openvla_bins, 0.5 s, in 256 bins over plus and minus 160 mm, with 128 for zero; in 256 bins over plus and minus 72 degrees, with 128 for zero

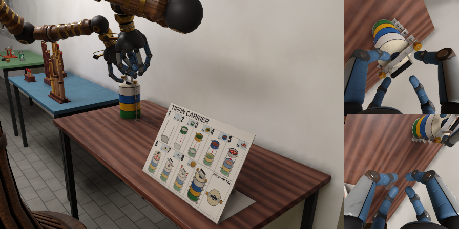R -148 -190 1352, 15 82 56, 89 -36 28, 34, tips 0 -27 179, 27 0 179, 0 26 178, -26 1 178. L -220 -209 1609, 39 71 58, -61 -27 74, 90, tips 0 55 179, 52 0 178, 1 -54 179, -43 0 177. Base. Camera 581, 0 -94 -34

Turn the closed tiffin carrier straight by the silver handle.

128 128 128 128 128 128 44 128 128 128 128 128 128 128 128 128 128 128 128 128 119 125 128 128 128 113 128 127 127 126 128 128 128 129 128 126 128 129 128 128 128
